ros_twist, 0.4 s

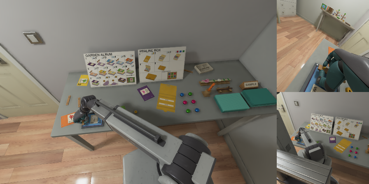R 388 501 26, -17 -8 -98, 3 100 -8, 0, tips 18 33 105, 19 59 100, 7 32 70, -8 29 64, -17 31 56. Base. Camera 23 161 865, 57 -7 -82, -12 -99 0

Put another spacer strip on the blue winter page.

twist: {linear: {x: 0.000, y: 0.002, z: 0.007}, angular: {x: 0.01, y: 0.07, z: 0.00}}
gripper: {position: 0.000}
thumb: {thumb_x: 0.000, thumb_y: 0.000, thumb_z: 0.000}
index: {index_x: 0.000, index_y: 0.000, index_z: 0.000}
middle: {middle_x: 0.000, middle_y: 0.000, middle_z: 0.000}
ring: {ring_x: 0.000, ring_y: 0.000, ring_z: 0.000}
little: {little_x: 0.000, little_y: 0.000, little_z: 0.000}
cmd_vel: {linear: {x: 0.000, y: 0.000}, angular: {z: 0.000}}
